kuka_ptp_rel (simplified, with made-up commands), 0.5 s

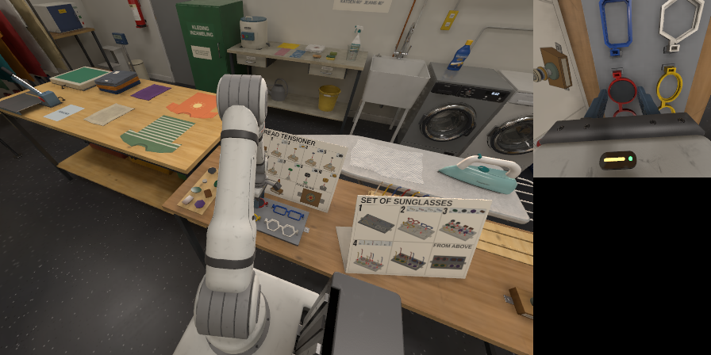R joints 74 43 115 0 21 -72, 191 -453 881, 0 0 -100, 3 100 0, 53. Torso joints 601. Base. Head -69 46. Camera -48 74 1633, 25 -65 -72, -93 -36 0

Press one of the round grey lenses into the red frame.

PTP_REL {A1 0.00, A2 -0.37, A3 0.03, A4 -0.01, A5 0.37, A6 0.01}
GRIP(50.4)
